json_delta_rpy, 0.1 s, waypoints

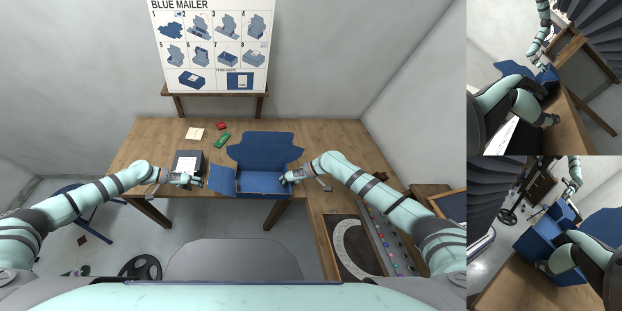R 393 -224 24, 0 7 -100, 8 99 7, 3, tips 12 31 103, 17 46 105, 2 47 104. L 374 155 46, 3 -47 -88, -5 88 -47, 45, tips 13 -11 105, 18 -68 105, 4 -68 106. Base. Head 0 52. Camera 80 0 661, 59 0 -80, 0 -100 0

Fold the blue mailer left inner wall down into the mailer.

{"right": {"position": {"x": -0.2, "y": 0.5, "z": -4.2}, "rotation": {"roll": -0.2, "pitch": 0.2, "yaw": 0.0}, "grip": 0.01, "thumb": {"thumb_x": 4.3, "thumb_y": 31.0, "thumb_z": -17.8}, "index": {"index_x": -1.4, "index_y": -22.4, "index_z": -12.3}, "middle": {"middle_x": 1.7, "middle_y": -10.5, "middle_z": -5.2}}, "left": {"position": {"x": 1.7, "y": -11.4, "z": -1.1}, "rotation": {"roll": 0.2, "pitch": 0.0, "yaw": -0.3}, "thumb": {"thumb_x": 0.1, "thumb_y": 0.4, "thumb_z": 0.0}, "index": {"index_x": 0.0, "index_y": -0.2, "index_z": 0.0}, "middle": {"middle_x": 0.0, "middle_y": 0.1, "middle_z": 0.1}}, "head": {"pan": -0.2, "tilt": 0.0}}
